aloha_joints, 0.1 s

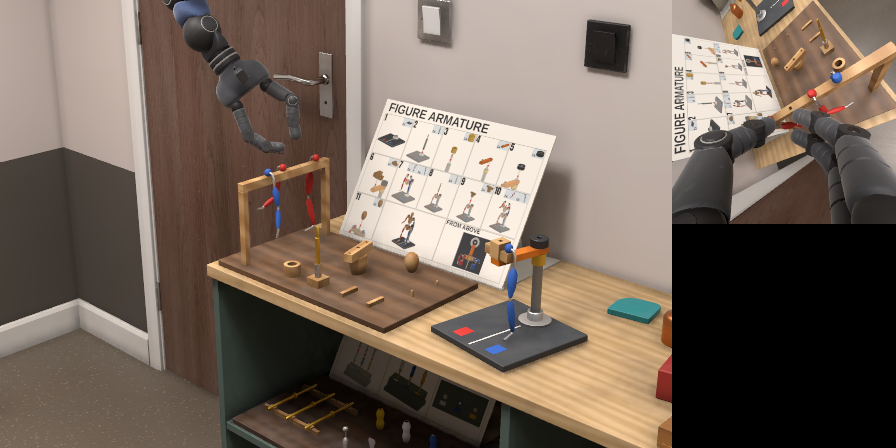R joints 96 17 -135 95 -84 -16 34, 774 -312 228, 16 -64 -75, -68 48 -55, 20, tips 0 -22 176, 15 20 178, -15 20 178. Torso joints 916. Base. Camera -821 -1634 825, 75 56 -35, 60 -80 -1
[1.682, 0.299, -2.356, 1.660, -1.463, -0.280, 0.595, 0.13, 0.000, -0.022, 0.176, 0.015, 0.020, 0.178, -0.015, 0.020, 0.178, 0.916, 0.000, 0.000, 0.000]

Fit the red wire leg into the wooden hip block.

[1.651, 0.151, -2.445, 1.523, -1.475, -0.176, 0.306, 0.13, 0.000, -0.022, 0.176, 0.015, 0.021, 0.178, -0.015, 0.021, 0.178, 0.917, 0.000, 0.000, 0.000]
